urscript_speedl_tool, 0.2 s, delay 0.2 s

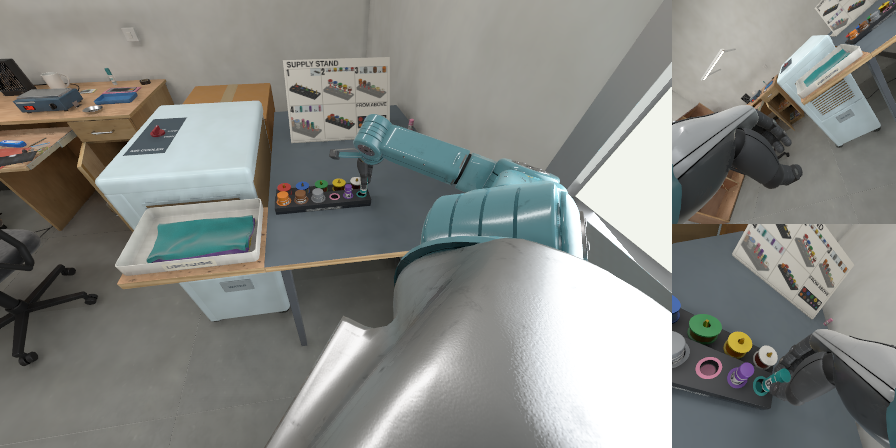R 84 451 612, 0 100 0, 18 0 98, 13, tips 14 34 124, 21 62 126, 4 60 125. L -412 377 -88, -10 97 22, 40 25 -88, 32, tips 15 -23 124, 21 -70 125, 4 -70 125. Base. Head -59 46. Camera 524, 0 72 70, 100 0 0

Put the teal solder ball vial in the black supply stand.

speedl(in_tool([0.000, 0.000, 0.000, 0.00, 0.00, 0.00]), a=5) # right
rq_move(254) # right
set_thumb([0.000, 0.000, 0.000]) # right
set_index([0.000, 0.000, 0.000]) # right
set_middle([0.000, 0.000, 0.000]) # right
speedl(in_tool([0.000, 0.000, 0.000, 0.00, 0.00, 0.00]), a=5) # left
rq_move(171) # left
set_thumb([0.000, 0.000, 0.000]) # left
set_index([0.000, 0.000, 0.000]) # left
set_middle([0.000, 0.000, 0.000]) # left
set_base([0.000, 0.000, 0.00])
set_head([0.00, 0.00])
